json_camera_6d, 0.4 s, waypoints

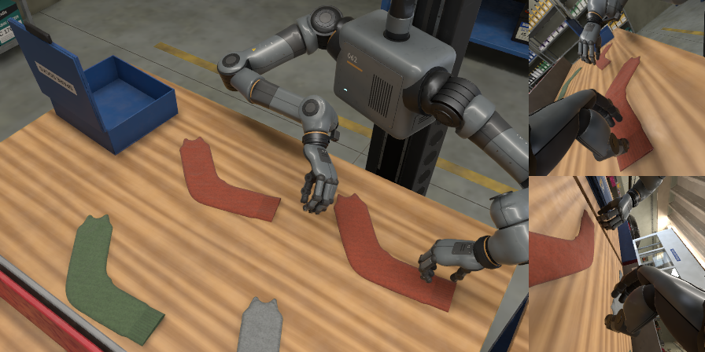R 112 65 1243, -40 87 28, 47 46 -75, 32, tips 17 23 123, 26 71 125, 6 71 124, -15 71 121. L 398 214 1148, 1 69 72, 89 32 -32, 32, tips 17 -23 123, 26 -71 125, 6 -71 124, -15 -71 121. Base. Camera 1045, -1 -69 -72
{"right": {"position": [0.112, 0.065, 1.243], "rotation": [0.786, 0.165, 0.595, 0.472, 0.461, -0.752], "gripper": 0.032, "thumb": [0.017, 0.023, 0.123], "index": [0.026, 0.071, 0.125], "middle": [0.006, 0.071, 0.124], "ring": [-0.015, 0.071, 0.121]}, "left": {"position": [0.398, 0.214, 1.148], "rotation": [0.458, -0.648, 0.609, 0.889, 0.325, -0.323], "gripper": 0.032, "thumb": [0.017, -0.023, 0.123], "index": [0.026, -0.071, 0.125], "middle": [0.006, -0.071, 0.124], "ring": [-0.015, -0.071, 0.121]}, "base": [0.000, 0.000, 0.000]}

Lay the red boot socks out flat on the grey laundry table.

{"right": {"position": [0.190, 0.040, 1.278], "rotation": [0.975, -0.028, 0.219, 0.190, 0.616, -0.765], "gripper": 0.032, "thumb": [0.017, 0.022, 0.124], "index": [0.026, 0.071, 0.125], "middle": [0.006, 0.070, 0.125], "ring": [-0.015, 0.071, 0.121]}, "left": {"position": [0.398, 0.214, 1.148], "rotation": [0.458, -0.648, 0.609, 0.889, 0.325, -0.322], "gripper": 0.032, "thumb": [0.017, -0.022, 0.124], "index": [0.026, -0.071, 0.125], "middle": [0.006, -0.070, 0.125], "ring": [-0.015, -0.071, 0.121]}, "base": [0.000, 0.000, 0.000]}
